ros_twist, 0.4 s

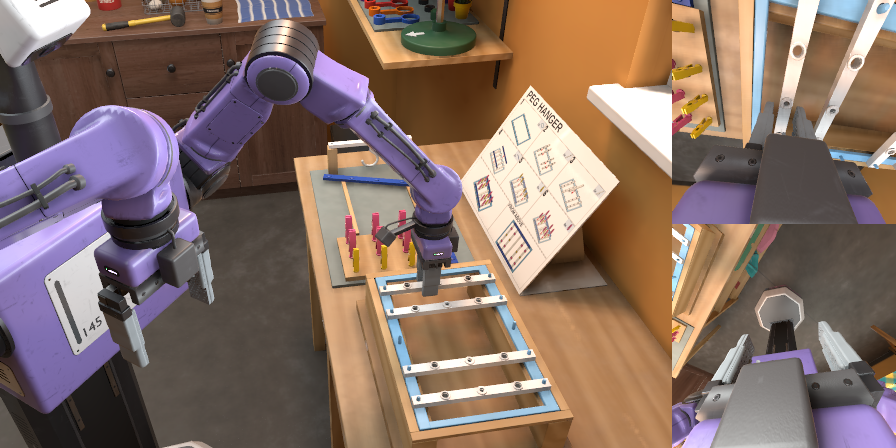R 346 -97 424, 0 0 -100, 0 -100 0, 94. L 445 407 120, 0 0 -100, 62 -78 0, 30. Base. Camera 752 -411 910, -42 68 -60, 86 51 -2

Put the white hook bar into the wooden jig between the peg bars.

right_twist: {linear: {x: 0.000, y: 0.000, z: 0.000}, angular: {x: 0.00, y: 0.00, z: 0.00}}
right_gripper: {position: 0.094}
left_twist: {linear: {x: -0.056, y: 0.067, z: 0.072}, angular: {x: 0.00, y: 0.00, z: 0.00}}
left_gripper: {position: 0.030}
cmd_vel: {linear: {x: 0.000, y: 0.000}, angular: {z: 0.000}}
